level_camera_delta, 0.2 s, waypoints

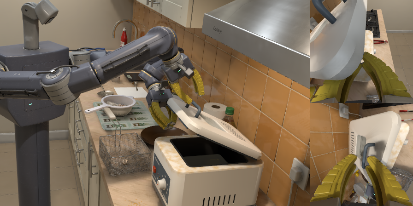R 173 450 1248, 55 82 17, -78 58 -23, 27. L 105 599 1314, 35 57 -74, -91 0 -42, 0. Camera 873, 3 36 93, 100 -8 0

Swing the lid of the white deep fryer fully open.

R485470469500500500533 L509488503497500498500
